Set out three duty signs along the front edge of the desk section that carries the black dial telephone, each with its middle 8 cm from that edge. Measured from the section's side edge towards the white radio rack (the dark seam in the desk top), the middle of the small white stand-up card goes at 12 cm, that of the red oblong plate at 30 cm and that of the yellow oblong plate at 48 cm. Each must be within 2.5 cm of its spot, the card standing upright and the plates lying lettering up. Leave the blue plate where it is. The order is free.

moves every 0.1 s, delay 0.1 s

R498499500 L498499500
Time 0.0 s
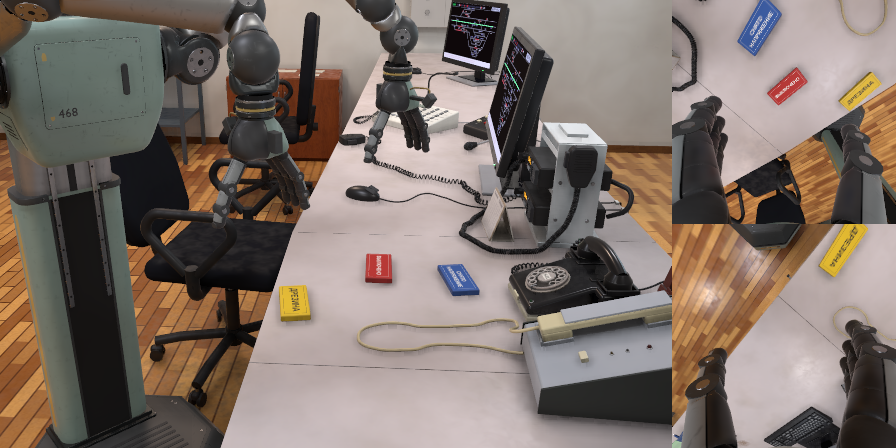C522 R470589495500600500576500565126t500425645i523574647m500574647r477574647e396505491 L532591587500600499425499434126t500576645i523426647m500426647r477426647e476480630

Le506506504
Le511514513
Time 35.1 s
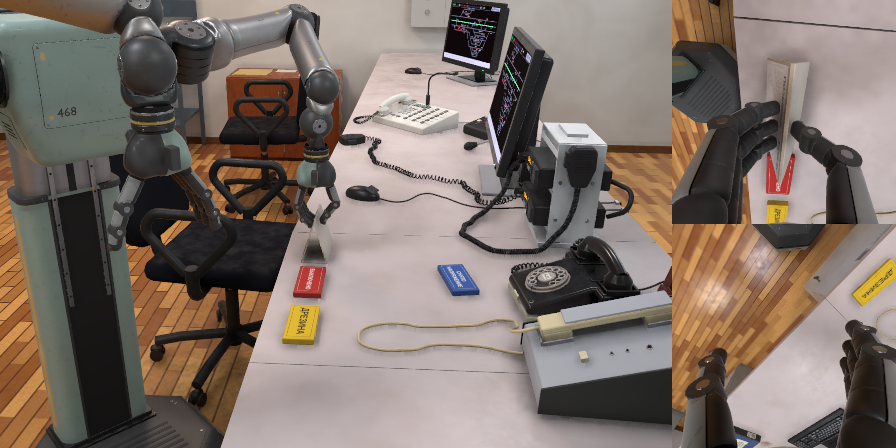C522 R437589473500600500576500566126t500425645i523574647m500574647r477574647e365496470 L490641616500600500600500493011t500515644i523487646m500487647r477486646e474536680

L498502500t500497499i500501499m500502499r500501499
Lt500501500i500499500m500499500r500499500
L499502500
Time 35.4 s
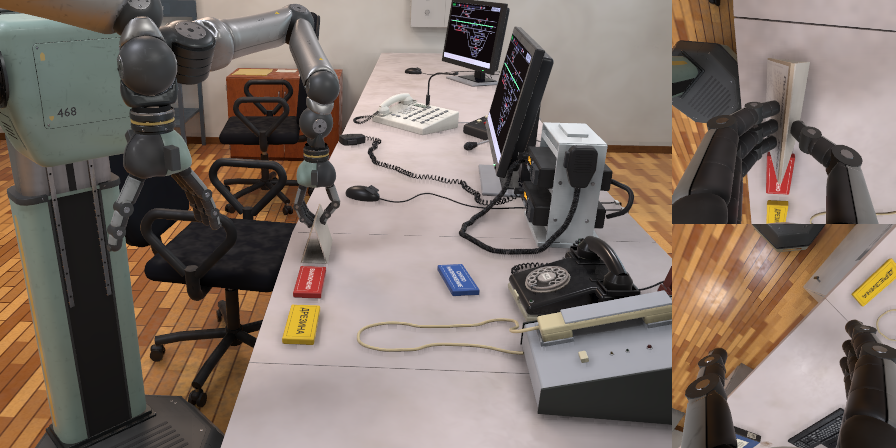C522 R437589473500600500576500566126t500425645i523574647m500574647r477574647e365496470 L490641616500600500600500493012t500516644i523487646m500486647r477486646e474536680

Lt500501500i500499500m500499500r500499500
Lt500501500i500499500m500499500r500499500
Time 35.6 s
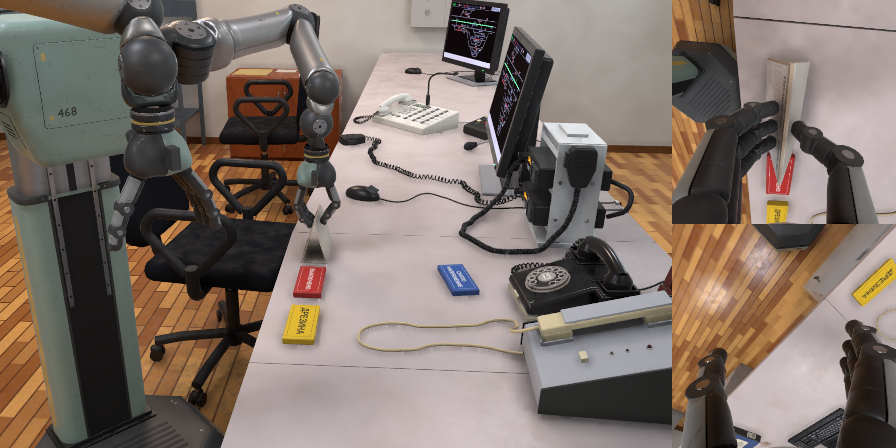C522 R437589473500600500576500566126t500425645i523574647m500574647r477574647e365496470 L490642616500600500600500493014t500517644i523486646m500485647r477485646e475536680

L498499500t500503500i500497500m500497500r500497500
L499493501t500508500i500491500m500491500r500492500
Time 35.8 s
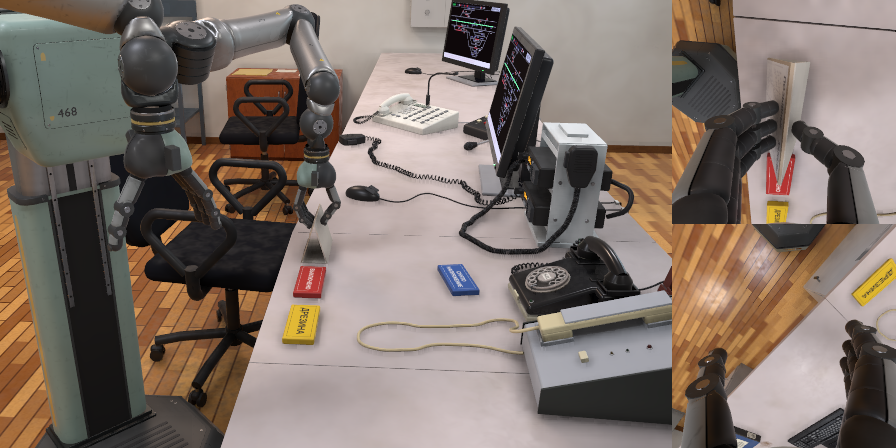C522 R437589473500600500576500566126t500425645i523574647m500574647r477574647e365496470 L490642616500600500600500493015t500518644i523485646m500485647r477485646e475536680

L499485501t500513500i500488500m500488500r500489500
L498475500t500513500i500487500m500487499r500488500
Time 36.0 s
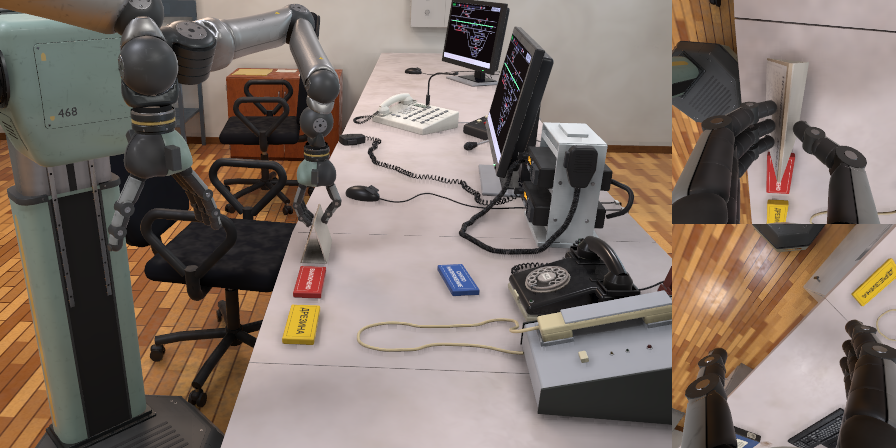C522 R437589473500600500576500566126t500425645i523574647m500574647r477574647e365496470 L490639617500600500600500493027t500523644i523479646m500479647r477479646e474535680

L499467500t500513501i500488501m500488500r500488501
L499465499t500512500i500488500m500488500r500488500e493487504
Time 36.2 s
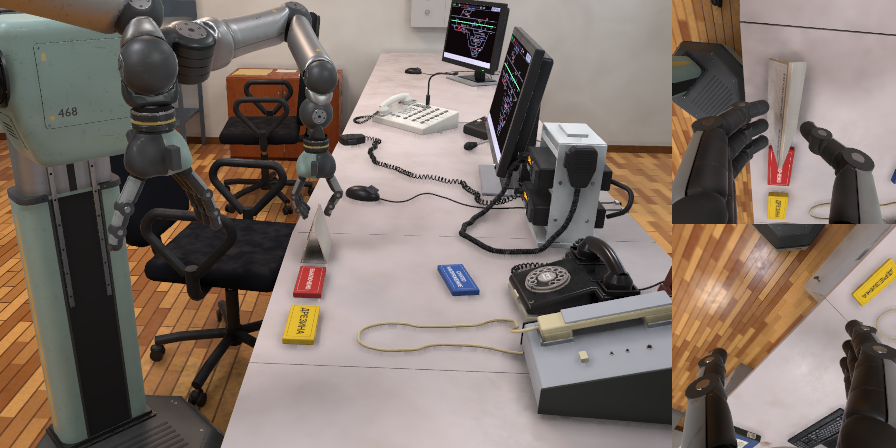C522 R437589473500600500576500566126t500425645i523574647m500574647r477574647e364496470 L490632617500600500600500492041t500530645i523472646m500472646r477472646e471533682

L499468500t500510500i500490500m500490500r500490500e494482502
L499476500t500506500e496486501
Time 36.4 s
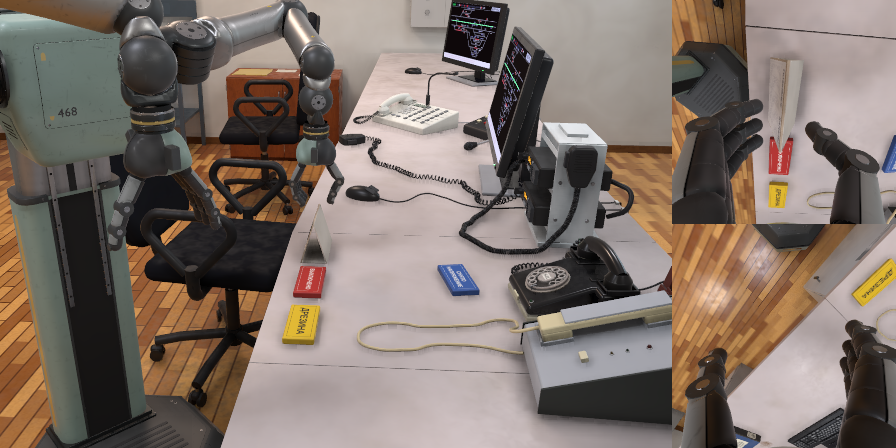C522 R437589473500600500576500566126t500425645i523574647m500574647r477574647e365496470 L490625617500600500600500492054t500536645i523465647m500465647r477465647e470529682

L499483500m500497500e498491499
L499491500
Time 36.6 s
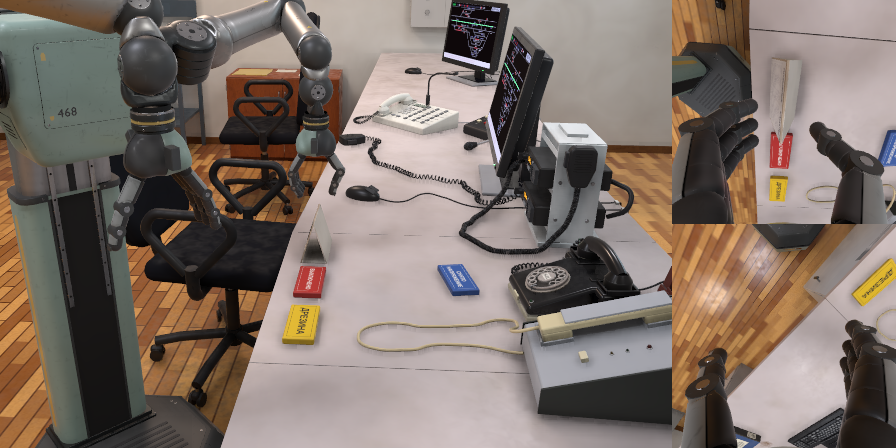C522 R437589473500600500576500566126t500425645i523574647m500574647r477574647e365496470 L490621616500600500600500493059t500539645i523463646m500462646r477463646e469527683

hold
hold
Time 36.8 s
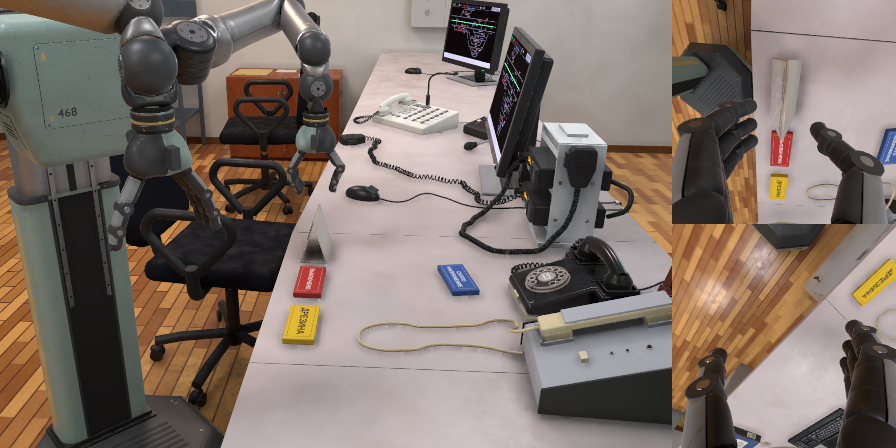C522 R437589473500600500576500566126t500425645i523574647m500574647r477574647e365496470 L490621617500600500600500493060t500539645i523462646m500462647r477462646e469527683

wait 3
L499500499
L500500499
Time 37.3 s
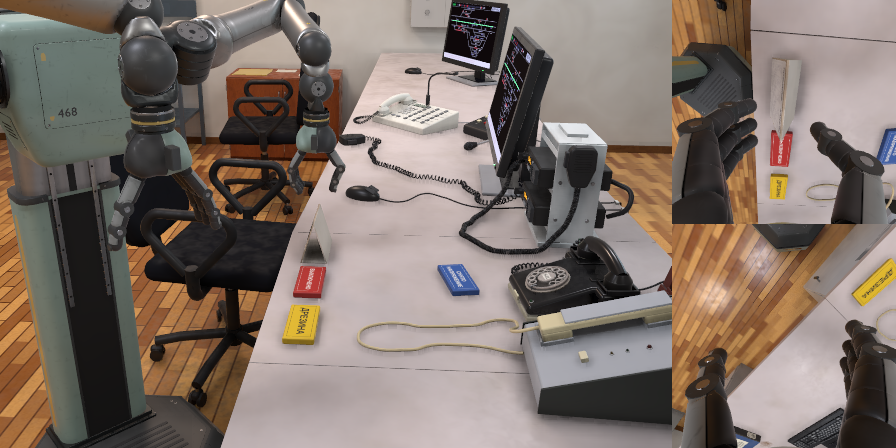C522 R437589473500600500576500566126t500425645i523574647m500574647r477574647e365496470 L490621616500600500600500493060t500539645i523462646m500462647r477462646e469527683

hold
hold
